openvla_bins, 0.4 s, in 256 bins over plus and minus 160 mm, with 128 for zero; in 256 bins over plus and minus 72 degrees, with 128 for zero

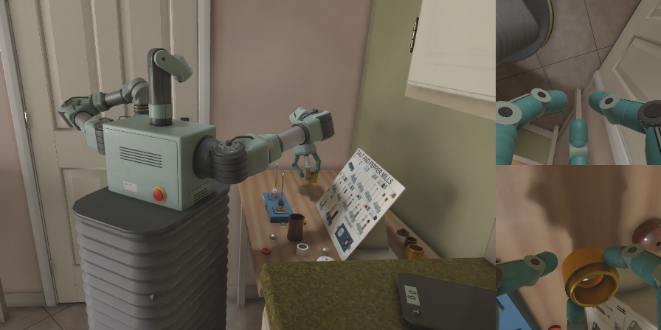R 255 40 1466, 17 97 18, 80 -3 -59, 50, tips 0 -29 145, 32 15 146, -31 14 146. L -424 -66 1427, -4 94 32, -89 -18 41, 23, tips 0 20 147, 17 -10 147, -17 -10 147. Base. Camera 605, 4 -94 -33

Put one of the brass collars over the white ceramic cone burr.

100 98 104 125 154 135 63 128 128 128 128 128 128 128 128 128 128 128 128 128 128 128 42 128 128 128 128 128 128 128 128 128 128 128 128
